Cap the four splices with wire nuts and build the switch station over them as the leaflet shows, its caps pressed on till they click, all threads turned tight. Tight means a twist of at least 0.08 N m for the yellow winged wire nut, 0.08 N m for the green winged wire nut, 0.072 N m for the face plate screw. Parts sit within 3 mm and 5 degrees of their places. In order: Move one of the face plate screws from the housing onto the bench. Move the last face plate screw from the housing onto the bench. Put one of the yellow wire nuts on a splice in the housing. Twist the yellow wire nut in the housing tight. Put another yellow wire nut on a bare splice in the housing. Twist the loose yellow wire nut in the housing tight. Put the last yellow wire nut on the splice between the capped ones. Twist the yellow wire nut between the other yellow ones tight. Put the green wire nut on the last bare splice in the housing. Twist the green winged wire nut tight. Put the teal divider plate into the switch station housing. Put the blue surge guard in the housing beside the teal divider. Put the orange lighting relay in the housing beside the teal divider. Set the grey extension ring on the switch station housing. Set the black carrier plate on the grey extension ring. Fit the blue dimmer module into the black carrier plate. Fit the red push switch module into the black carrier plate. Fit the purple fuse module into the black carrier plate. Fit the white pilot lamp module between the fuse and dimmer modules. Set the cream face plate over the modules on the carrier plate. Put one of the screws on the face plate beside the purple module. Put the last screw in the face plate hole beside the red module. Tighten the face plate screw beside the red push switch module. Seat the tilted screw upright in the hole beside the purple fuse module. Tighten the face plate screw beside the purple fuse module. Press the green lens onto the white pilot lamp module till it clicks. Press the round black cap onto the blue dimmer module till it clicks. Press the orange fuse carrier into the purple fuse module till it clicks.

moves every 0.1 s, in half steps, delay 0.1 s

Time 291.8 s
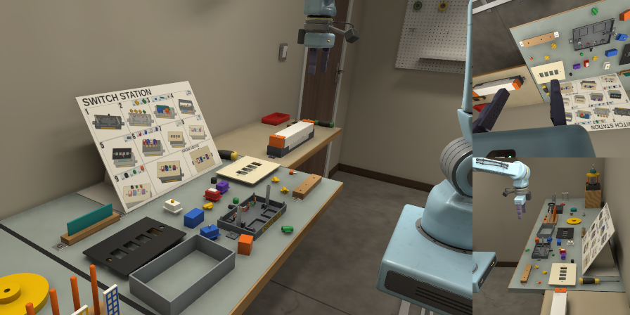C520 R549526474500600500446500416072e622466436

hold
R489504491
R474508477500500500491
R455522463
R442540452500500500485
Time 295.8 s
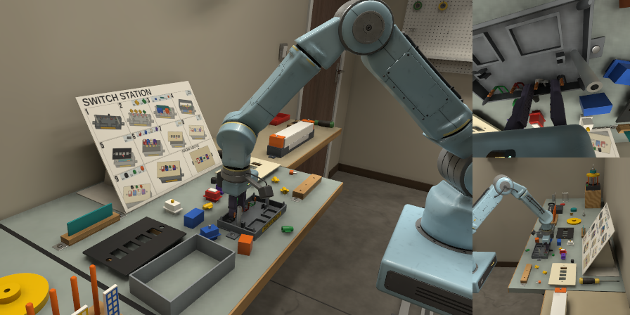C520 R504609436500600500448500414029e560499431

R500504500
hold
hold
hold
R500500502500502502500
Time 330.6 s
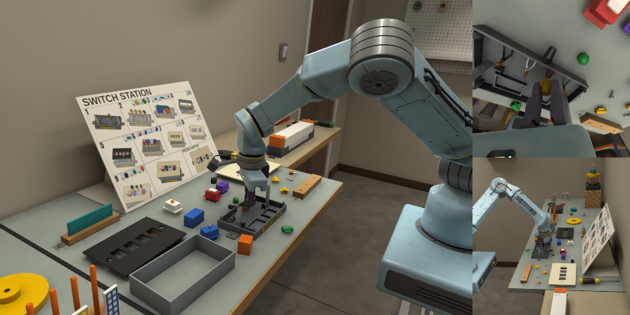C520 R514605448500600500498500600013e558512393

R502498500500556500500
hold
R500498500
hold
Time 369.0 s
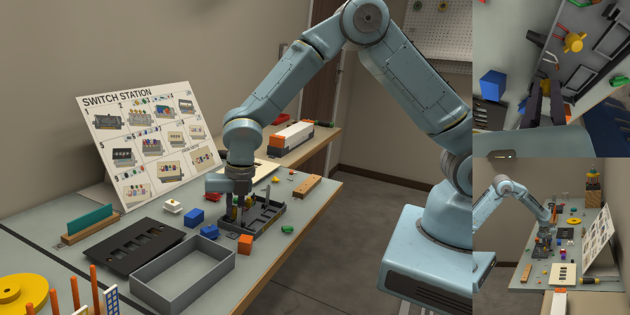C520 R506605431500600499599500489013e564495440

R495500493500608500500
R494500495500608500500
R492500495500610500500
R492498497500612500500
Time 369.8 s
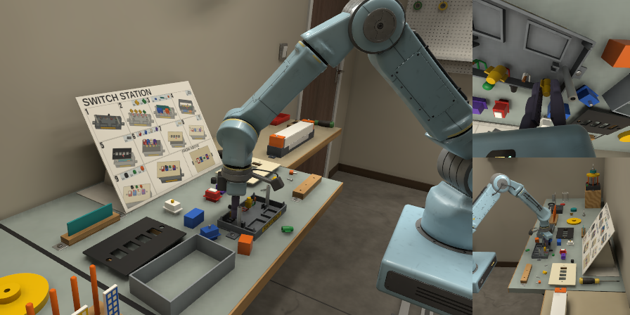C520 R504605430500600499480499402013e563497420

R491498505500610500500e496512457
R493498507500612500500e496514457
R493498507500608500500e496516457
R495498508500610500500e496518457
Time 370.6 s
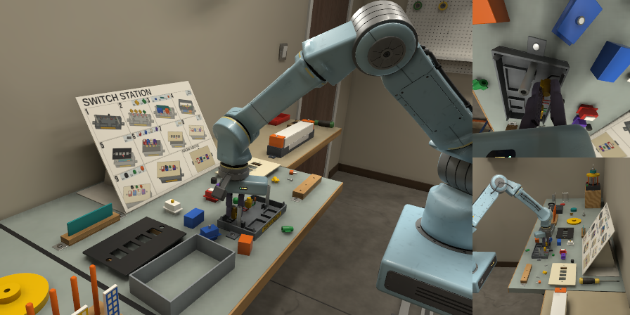C520 R503605432500600499404500529013e561504402

R503498506498610500500e496528455
R503498506500610500500
R506498505500604500500
R504498502500590500500
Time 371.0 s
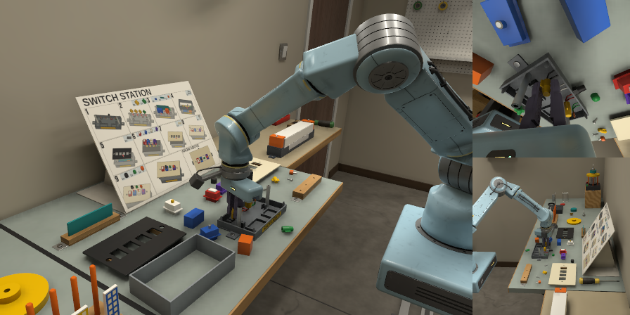C520 R504605433499600499456500590013e560511392

R502496502500556500500
R500496502500522500500
hold
hold
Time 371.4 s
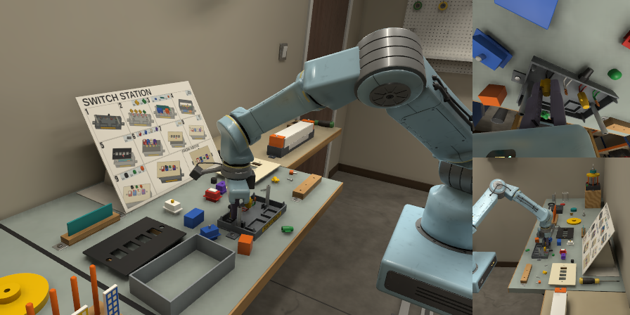C520 R504605433499600499489501599013e560514389

R500496502500498500510
R498492504500492500505
R496482504500460500500
R496478500500426500500
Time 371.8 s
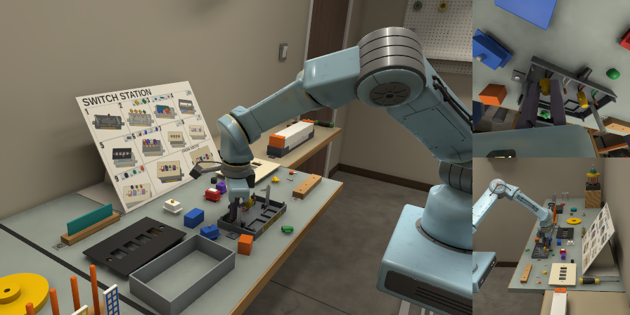C520 R504604434499600500484500599019e560511391

R494482497500402500500
R494494495500390500500
R494500495500386500500
R495500493500386500500
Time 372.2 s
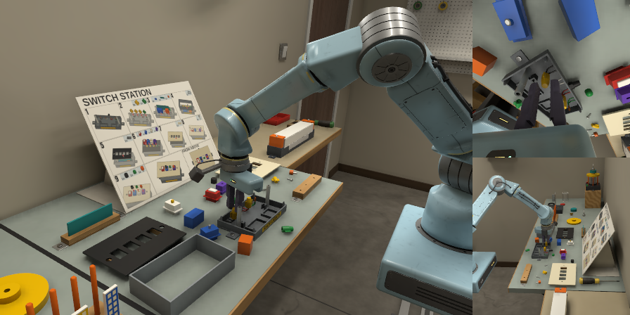C520 R503601433500600499421500561019e562503401

R497500492500388500500
R499500490500386502500e506480537
R501500492502386502500
R503500490502384500500
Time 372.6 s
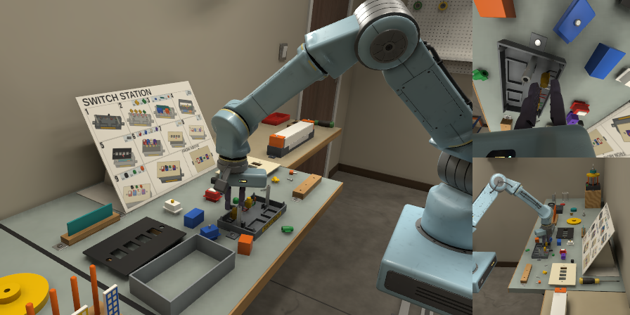C520 R502601431499600499402499480019e563499410

R505500492500386500500
R507500495500386500500
R508500497502386500500
R508500497502388500500
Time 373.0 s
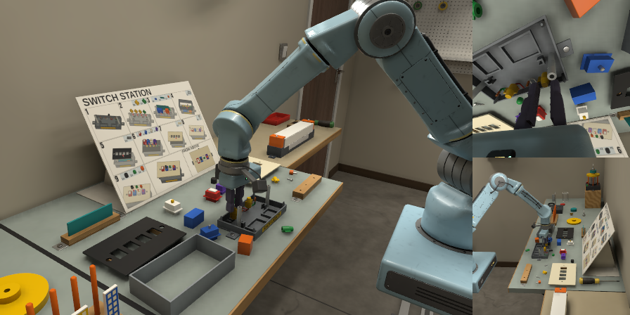C520 R503601430500600499451499413019e564496419

R508504497500394500500
R508508499500408500500
R504516500500446502500
R502520502500484500493
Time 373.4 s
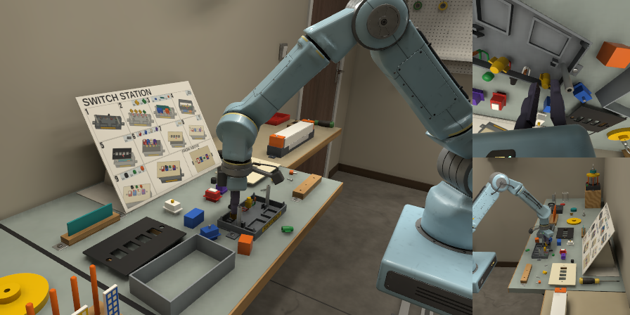C520 R505602429499600499521499402019e564495427

R500516504500498500500
R500506504500504500500
R498502502500528500500
R498502502500552500500
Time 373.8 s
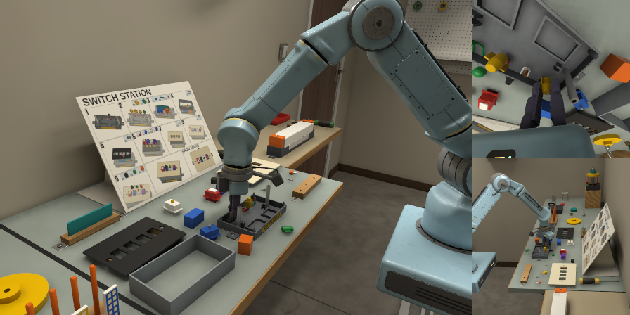C520 R505604430499600499521499402013e563496426

R496502502500568500500
R496502502498576498497
R496502504498574500500
R496502504500562500500e495508467
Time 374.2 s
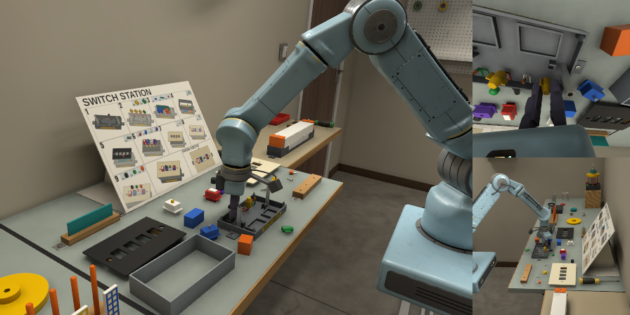C520 R504605430500600499472499404014e563497421

R498502502500538500500
R498502502
R498502502500506500505
hold
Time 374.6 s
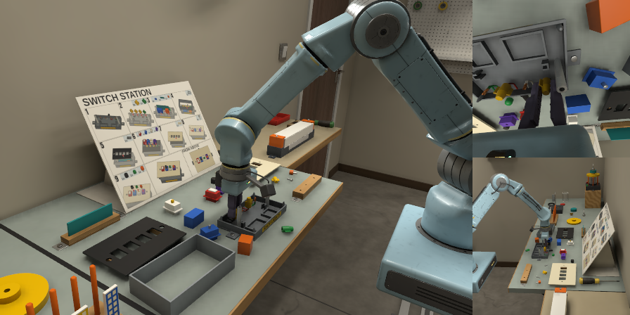C520 R504605430499600499453498412014e562497418

hold
R498502502500504500510
R498500500500504500506
R498492500500500500500
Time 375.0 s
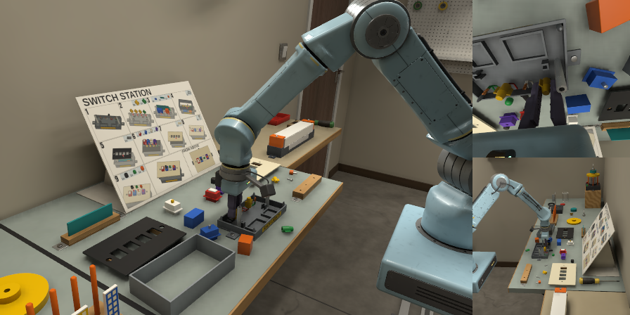C520 R504605430500600499452499412020e562497418

R498484500500494500500
R498474500502488500500
R498468500502486500500
R500460498
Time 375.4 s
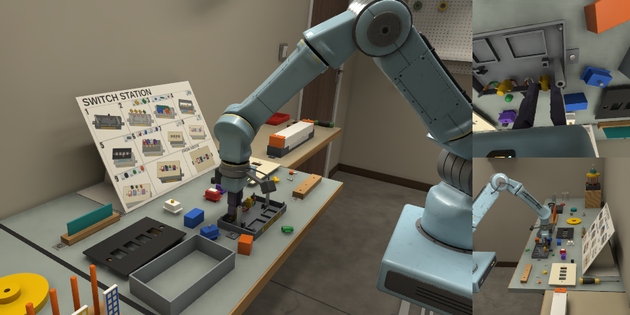C520 R503601429500600499457499410021e565495418

R502460498
R500474500
hold
R498500500
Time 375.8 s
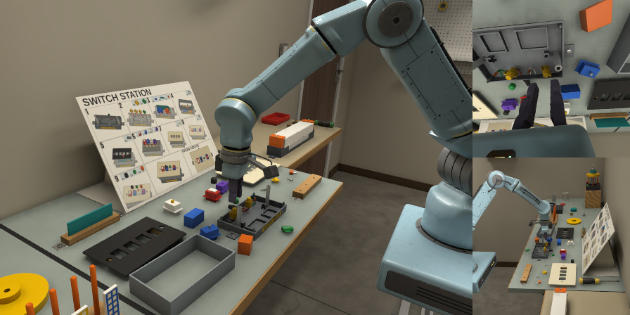C520 R503594429500600500459499409021e567492418

hold
hold
hold
Re506504503
Re510510503
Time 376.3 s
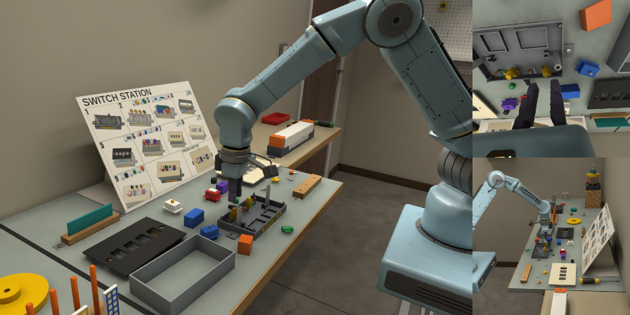C520 R503594429500600500459499409021e567493419

R500498500e512512501
Re514514501
Re516518502
Re516522500
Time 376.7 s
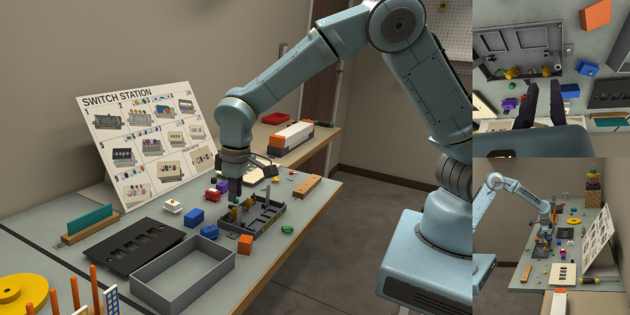C520 R503594429500600499459499409021e570496419

Re518524500
Re518526502
Re518528502
Re518528502
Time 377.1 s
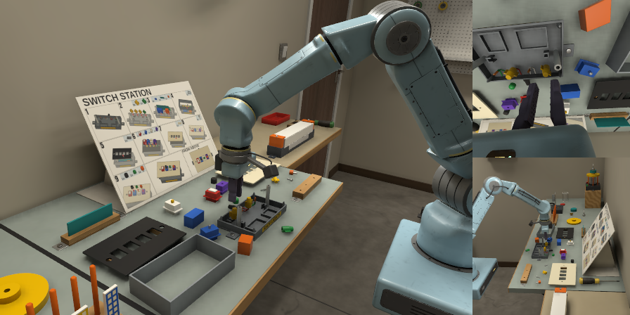C520 R503594429500600500459499409021e574502419

Re516528502
R500500500e516528502
Re514528503
Re512526503
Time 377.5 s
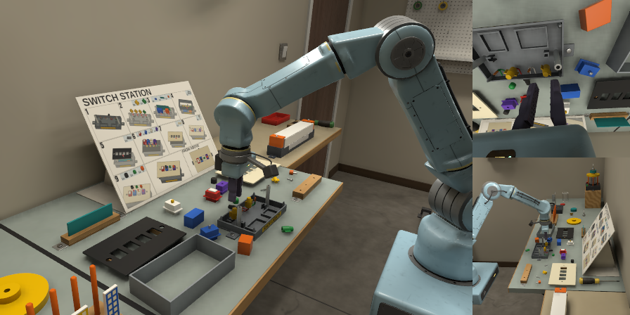C520 R503594429500600500459499409021e577508420

R500502500e510522501
Re508518501
Re506514501
hold
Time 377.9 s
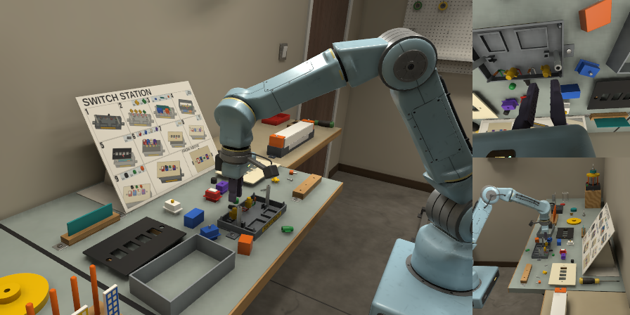C520 R503594429500600500459499409021e579512420

R500502500
hold
hold
hold
